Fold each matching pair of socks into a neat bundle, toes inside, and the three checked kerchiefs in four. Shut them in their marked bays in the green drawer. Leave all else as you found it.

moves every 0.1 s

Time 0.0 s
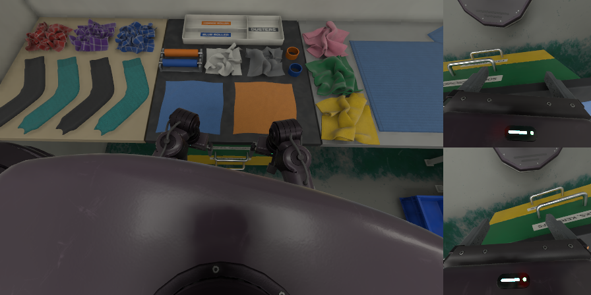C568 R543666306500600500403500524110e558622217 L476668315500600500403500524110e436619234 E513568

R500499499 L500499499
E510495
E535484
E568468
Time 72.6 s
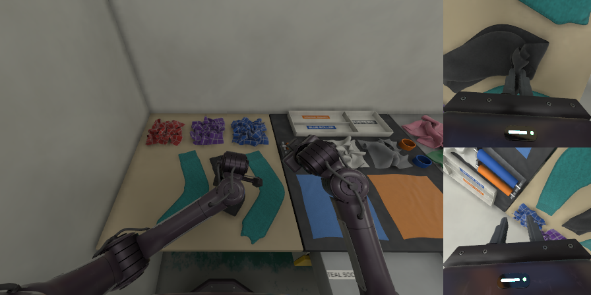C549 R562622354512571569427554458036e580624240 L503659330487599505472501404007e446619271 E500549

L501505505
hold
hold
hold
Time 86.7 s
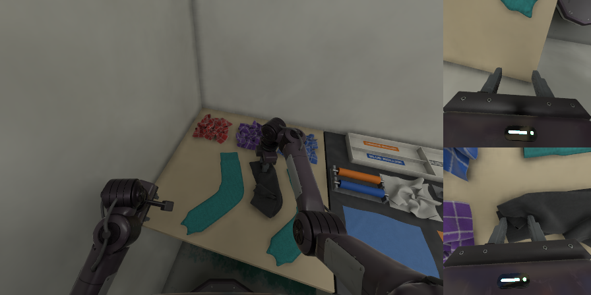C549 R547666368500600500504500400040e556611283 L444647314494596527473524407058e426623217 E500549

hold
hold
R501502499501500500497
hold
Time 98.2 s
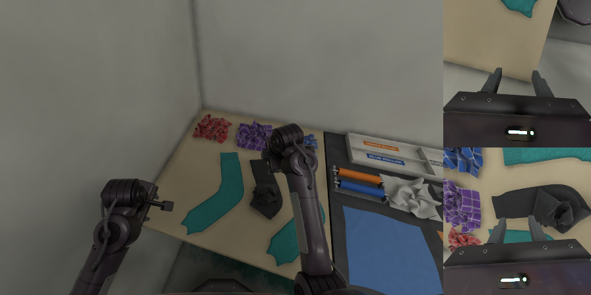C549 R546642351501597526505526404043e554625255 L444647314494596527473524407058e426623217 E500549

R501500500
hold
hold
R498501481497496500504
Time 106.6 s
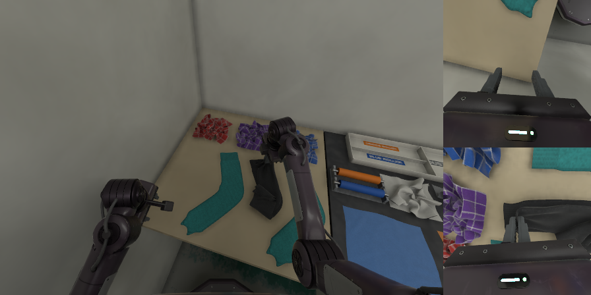C549 R548655368499598517518517403004e554620270 L444647314494596527473524407058e426623217 E500549

R500515510495500500500
R500513508494500500500
R499512505492500500500
R499512504491500499500
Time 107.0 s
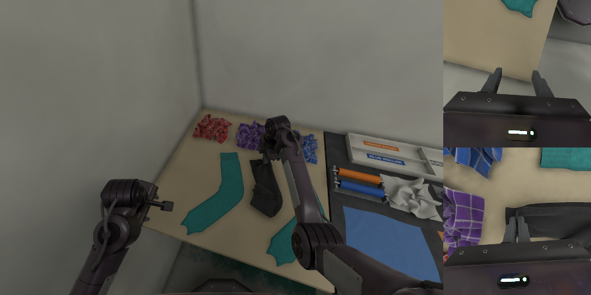C549 R548661371499600506518506402004e555615277 L444647314494596527473524407058e426623217 E500549

R499511504492500499500
R500506502
R500501499499500500500
hold
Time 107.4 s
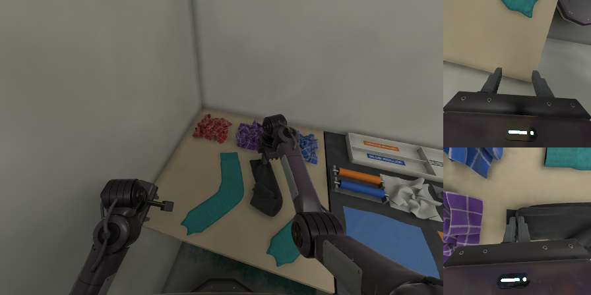C549 R548664372500600500518500402004e555611282 L444647314494596527473524407058e426623216 E500549

hold
R500500499500500500526
hold
hold
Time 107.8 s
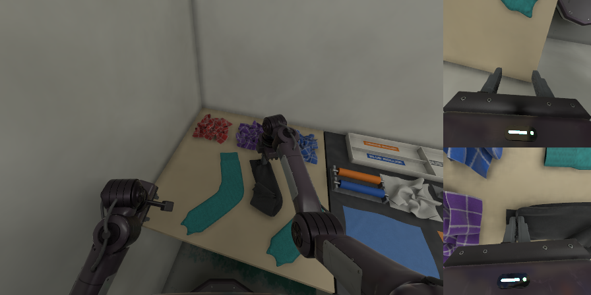C549 R548664372500600500518500402005e555611282 L444647314494596527473524407058e426623216 E500549

hold
hold
hold
hold
hold
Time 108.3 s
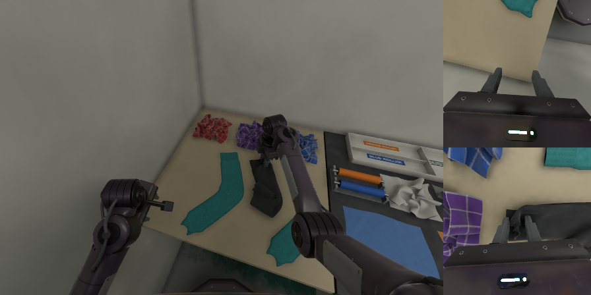C549 R548664372500600500518500402030e555611282 L444647314494596527473524407058e426623217 E500549

R500490497
R500481495
R500477494
R500479494
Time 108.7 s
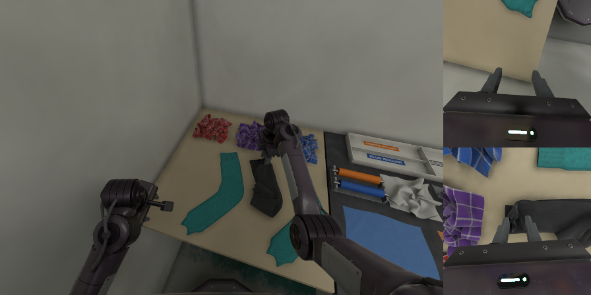C549 R548657371500600501518501402030e554612281 L444647314494596527473524407058e426623217 E500549

R500487496
hold
hold
hold
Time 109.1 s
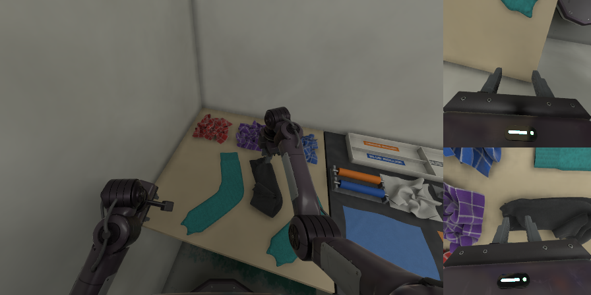C549 R548655370500600500518500402030e553612281 L444647314494596527473524407058e426623217 E500549

R501500500499500500518
R500505502498501500500
R500511505498502500500
R500514507498503500500
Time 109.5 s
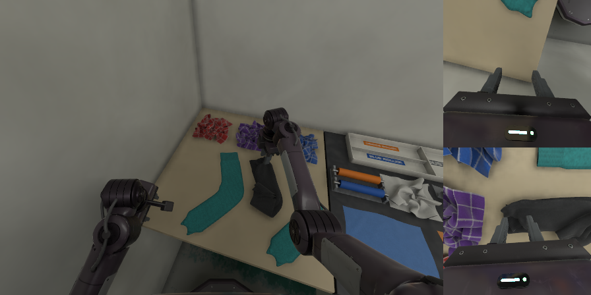C549 R548658372500600497516497401042e554611283 L444647314494596527473524407058e426623217 E500549

R500513507497503499500
R500513507497503499500
R500512506498503500500
R500507503499502500500
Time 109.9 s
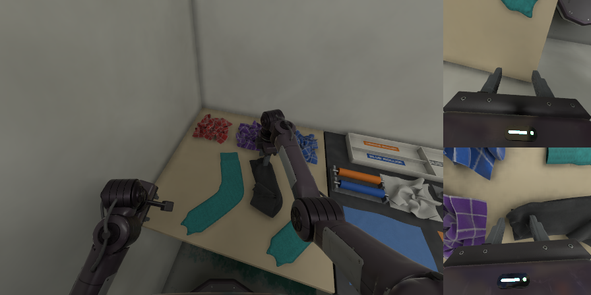C549 R547664375501600493511493401048e555605288 L444647314494596527473524407058e426623216 E500549

hold
hold
hold
hold
R500501498
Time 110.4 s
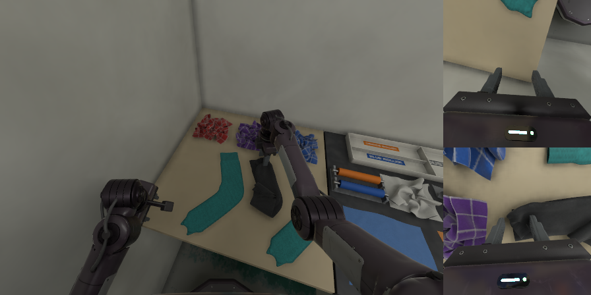C549 R547664375501600493511493401048e555605289 L444647314494596527473524407058e426623216 E500549

R500503498
R500504498
R500504497
R500504497
